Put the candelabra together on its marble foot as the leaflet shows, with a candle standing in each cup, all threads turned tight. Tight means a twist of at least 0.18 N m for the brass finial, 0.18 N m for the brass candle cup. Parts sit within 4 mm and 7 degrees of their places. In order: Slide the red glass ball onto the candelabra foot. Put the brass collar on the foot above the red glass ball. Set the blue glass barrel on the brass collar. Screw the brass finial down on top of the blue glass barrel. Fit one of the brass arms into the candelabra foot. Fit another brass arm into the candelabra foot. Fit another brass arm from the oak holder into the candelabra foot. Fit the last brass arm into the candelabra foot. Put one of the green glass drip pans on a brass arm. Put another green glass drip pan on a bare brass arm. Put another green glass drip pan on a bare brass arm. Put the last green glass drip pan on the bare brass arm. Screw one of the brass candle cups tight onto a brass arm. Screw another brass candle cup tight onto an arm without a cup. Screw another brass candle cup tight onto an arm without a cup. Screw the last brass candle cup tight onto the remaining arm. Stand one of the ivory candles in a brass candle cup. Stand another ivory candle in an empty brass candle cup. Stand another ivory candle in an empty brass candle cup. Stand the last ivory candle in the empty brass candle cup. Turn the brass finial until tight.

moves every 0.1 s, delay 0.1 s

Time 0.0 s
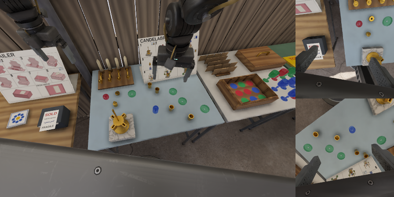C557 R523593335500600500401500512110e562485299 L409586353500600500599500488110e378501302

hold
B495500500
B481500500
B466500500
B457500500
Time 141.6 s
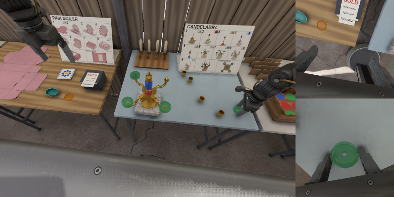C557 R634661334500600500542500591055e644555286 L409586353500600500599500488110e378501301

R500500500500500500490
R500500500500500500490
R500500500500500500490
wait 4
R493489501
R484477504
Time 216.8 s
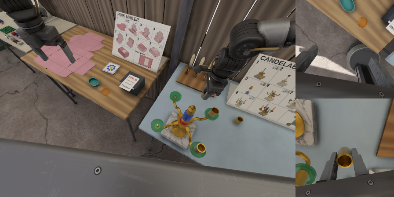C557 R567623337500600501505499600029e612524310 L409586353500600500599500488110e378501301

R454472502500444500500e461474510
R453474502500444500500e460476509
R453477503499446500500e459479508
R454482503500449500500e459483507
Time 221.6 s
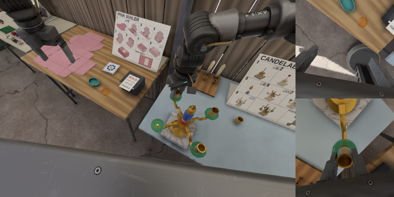C557 R535620334500600500405500470029e590529321 L409586353500600500599500488110e378501301

hold
hold
R501502499500500500510
R501502499500500500508
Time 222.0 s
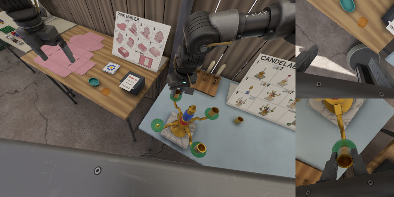C557 R534620334500600500404500472029e590529321 L409586353500600500599500488110e378501301

hold
R500500499
R500499499500486500500
R499498500500463500500
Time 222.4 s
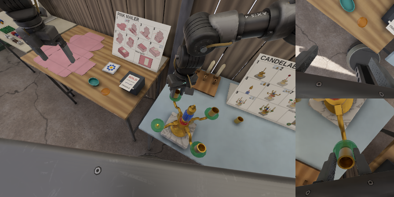C557 R535620333500600500404500471037e590530321 L409586353500600500599500488110e378501301

R500498500500443500500e498489498
R500498500500435500500
R500499500500433500500
R500500500500433500500
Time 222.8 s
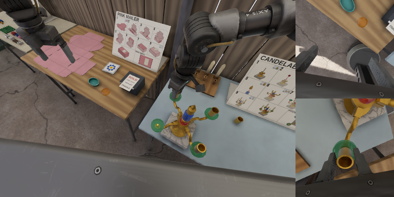C557 R534620333500600500447500415037e589527321 L409586353500600500599500488110e378501301

R500500500500433500500e496490498
R501500500500432500500
R500499500501433500500
R500499500501432500500
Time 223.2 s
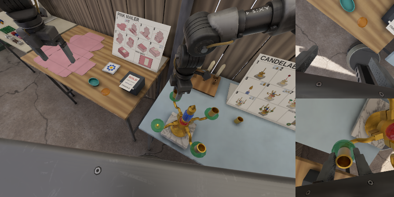C557 R535620333500600500532500405037e588523320 L409586353500600500599500488110e378501301

R500500500500433500500e494490498
R500501500500432499500
R500500500500432500500
R500500499500433500500e495490497
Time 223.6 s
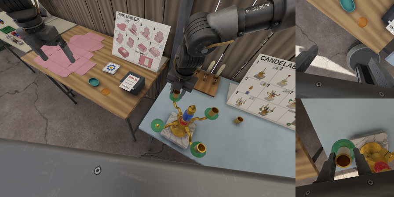C557 R534620334500600500594500465037e586520319 L409586353500600500599500488110e378501301

R501499500500433500500
R500499500500433500500
R500500500500432500500
R500500500500432500500e494490497
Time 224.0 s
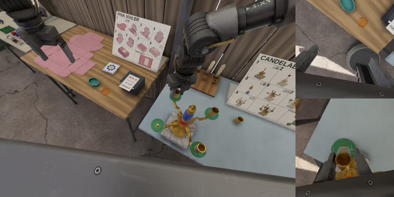C557 R534620333500600500587500550037e584516318 L409586353500600500599500488110e378501301

R500500500500433500500
R500500500500433500500
R500500500500433500500e494490497
R500500500500433500500
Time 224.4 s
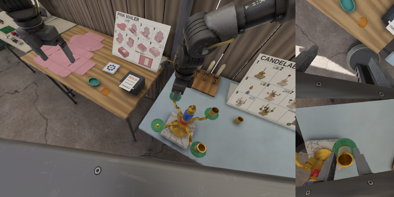C557 R534620334500600500516500599037e582513317 L409586353500600500599500488110e378501301

R500500499500447500463
R500500500500470500500
hold
hold
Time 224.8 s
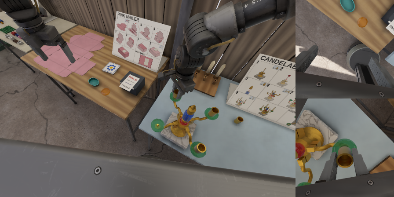C557 R534620334500600500458500591030e580511317 L409586353500600500599500488110e378501301

R501500499500513500500
R500500499500537500500e504503501
R500500499500557500500
R500500499500565500500
